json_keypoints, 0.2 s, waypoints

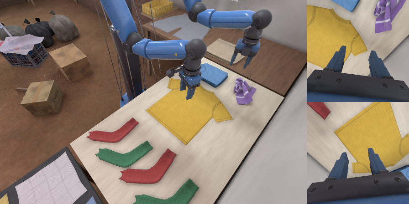R 541 -142 1031, 0 0 -100, -93 37 0, 49. L 616 196 1050, 0 0 -100, 93 37 0, 57. Base. Camera 788 -578 1566, -46 42 -78, 69 72 -2
{"right": {"points": [540.4, -141.9, 1150.6, 572.6, -155.3, 1030.8, 508.6, -129.6, 1030.5]}, "left": {"points": [616.0, 195.7, 1170.0, 651.8, 210.0, 1050.0, 580.3, 181.7, 1049.9]}, "base": [0.0, 0.0, 0.000]}

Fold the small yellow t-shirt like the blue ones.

{"right": {"points": [590.4, -181.2, 1164.4, 621.5, -185.5, 1044.6, 560.3, -178.6, 1044.3]}, "left": {"points": [666.8, 132.2, 1177.2, 703.4, 135.5, 1057.6, 632.9, 127.6, 1056.8]}, "base": [0.4, -0.3, -0.001]}
